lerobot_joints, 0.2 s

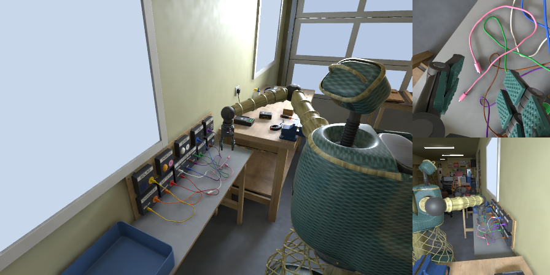R joints 134 73 45 122 -80 -81 -59, 582 -405 179, -1 2 -100, 97 22 0, 56. Torso joints 622. Base. Camera 325 843 942, 27 -84 -48, -96 -29 -2
{"j1.pos": 134.0, "j2.pos": 73.2, "j3.pos": 45.0, "j4.pos": 122.2, "j5.pos": -80.1, "j6.pos": -81.3, "j7.pos": -59.4, "grip.pos": 50, "t1.pos": 622.0, "forward.pos": 0.0, "left.pos": 0.0, "turn_left.pos": 0.0}

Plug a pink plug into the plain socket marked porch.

{"j1.pos": 136.0, "j2.pos": 76.0, "j3.pos": 43.2, "j4.pos": 122.9, "j5.pos": -81.4, "j6.pos": -82.3, "j7.pos": -43.4, "grip.pos": 50, "t1.pos": 622.0, "forward.pos": 0.0, "left.pos": 0.0, "turn_left.pos": 0.0}
